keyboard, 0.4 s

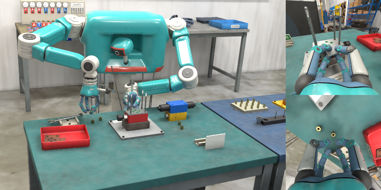R -208 644 1564, -1 100 0, -89 -1 -46, 22, tips 0 -18 123, 18 0 123, 0 17 123, -17 0 123. L -17 624 1565, 3 4 -100, -73 -69 -5, 13, tips 0 14 122, 14 0 122, 0 -12 122, -12 0 122. Base. Camera 707, 2 34 94, 100 -5 0

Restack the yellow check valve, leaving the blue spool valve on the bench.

R> x1 L> z14 thumb 0 2 1 index 1 0 1 middle 0 -2 1 ring -2 0 1
